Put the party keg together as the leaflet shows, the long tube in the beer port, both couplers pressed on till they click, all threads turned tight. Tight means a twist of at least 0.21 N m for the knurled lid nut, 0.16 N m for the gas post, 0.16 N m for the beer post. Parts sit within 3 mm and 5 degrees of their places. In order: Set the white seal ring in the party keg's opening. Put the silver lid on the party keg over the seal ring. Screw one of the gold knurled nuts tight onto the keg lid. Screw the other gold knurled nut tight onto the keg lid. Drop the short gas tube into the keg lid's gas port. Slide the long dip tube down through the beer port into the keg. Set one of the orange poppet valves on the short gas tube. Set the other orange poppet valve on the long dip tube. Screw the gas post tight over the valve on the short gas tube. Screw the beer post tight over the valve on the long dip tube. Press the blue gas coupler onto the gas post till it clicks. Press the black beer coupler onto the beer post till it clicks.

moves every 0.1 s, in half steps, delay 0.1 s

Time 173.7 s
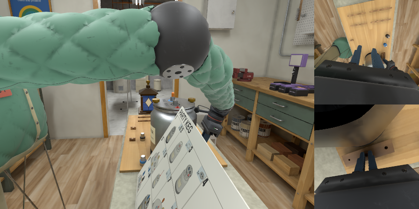C516 R547596421464593501502500600010e504493322 L504513502500600500596500472030e406506565

R497448497
R497428497500498500500
R494408497500494500500
R493392495500492500500e491454508
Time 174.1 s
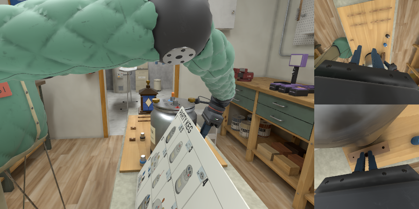C516 R547584421465594500501500600010e503487320 L504513502500600500596500472030e406506565

R493386495500492500500e490452509
R492384497499490501500e489458512
R492384497499490501500e488458514
R490388495501490501500e488460511
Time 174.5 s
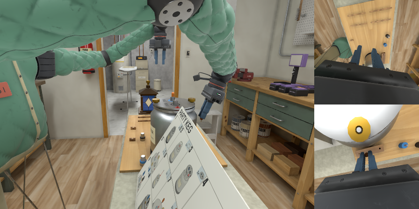C516 R546559420465594497493500600010e500473318 L504513502500600499596500472030e406506565

R482388492501488501500
R472392487500488500500
R457414485500490500500
R443438481499490501500
